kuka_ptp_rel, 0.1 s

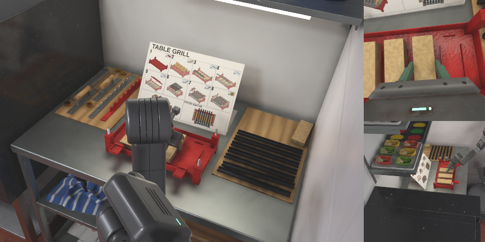R joints -17 22 105 -32 30 56, 562 31 53, 49 -13 -86, -26 -97 0, 55. Torso joints 330. Base. Camera -440 -106 982, 78 8 -62, 15 -99 6

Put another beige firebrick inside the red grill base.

PTP_REL {A1 0.06, A2 0.12, A3 0.18, A4 -0.27, A5 -0.28, A6 0.27}
GRIP(44.4)
